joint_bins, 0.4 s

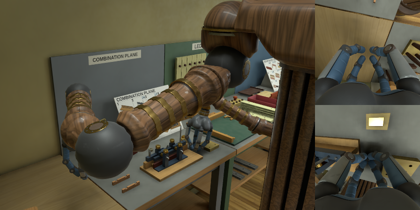R joints 61 19 -86 117 37 -108 168, 509 -67 21, -3 27 -96, -61 -76 -19, 11, tips 0 -15 180, 15 0 179, -1 16 179, -16 0 180. L joints 107 79 -99 125 75 -89 82, 398 573 169, 0 0 -100, -47 -88 0, 25, tips 0 22 179, 23 0 179, 0 -23 179, -22 0 179. Torso joints 396. Base. Camera -451 874 728, 76 -55 -33, -58 -81 1

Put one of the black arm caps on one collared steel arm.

125 130 135 133 132 121 130 0 128 131 126 123 128 125 128 123 125 132 128 125 128 128 128 128 128 128 128 33 128 128 128 128 128 128 128 128 128 128 128 128 128 128 128 128
